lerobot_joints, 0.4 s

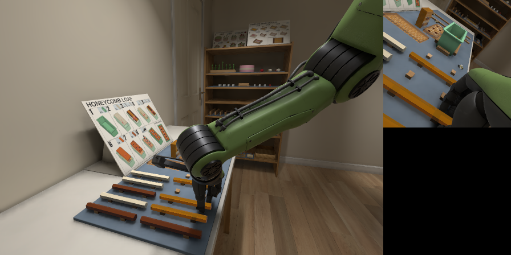R joints -10 31 77 -91 131, 239 -491 28, 0 -5 -100, -66 -75 4, 19, tips 15 30 124, 23 64 125, 6 64 125, -10 40 66. Torso joints 915. Base. Camera 422 -135 330, -38 -89 -25, -92 39 -1
{"j1.pos": -10.3, "j2.pos": 30.8, "j3.pos": 76.6, "j4.pos": -91.3, "j5.pos": 130.5, "grip.pos": 20, "thumb_x.pos": 14.8, "thumb_y.pos": 29.7, "thumb_z.pos": 123.8, "index_x.pos": 23.5, "index_y.pos": 63.8, "index_z.pos": 124.8, "middle_x.pos": 6.0, "middle_y.pos": 64.2, "middle_z.pos": 124.8, "ring_x.pos": -9.9, "ring_y.pos": 40.5, "ring_z.pos": 66.0, "t1.pos": 914.6, "forward.pos": 0.0, "left.pos": 0.0, "turn_left.pos": 0.0}

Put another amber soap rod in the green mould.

{"j1.pos": -10.3, "j2.pos": 30.8, "j3.pos": 76.4, "j4.pos": -91.2, "j5.pos": 130.5, "grip.pos": 15, "thumb_x.pos": 14.8, "thumb_y.pos": 32.7, "thumb_z.pos": 124.8, "index_x.pos": 23.5, "index_y.pos": 61.3, "index_z.pos": 125.8, "middle_x.pos": 6.0, "middle_y.pos": 60.6, "middle_z.pos": 125.8, "ring_x.pos": -10.0, "ring_y.pos": 40.5, "ring_z.pos": 66.1, "t1.pos": 914.7, "forward.pos": -0.3, "left.pos": 0.0, "turn_left.pos": 0.0}
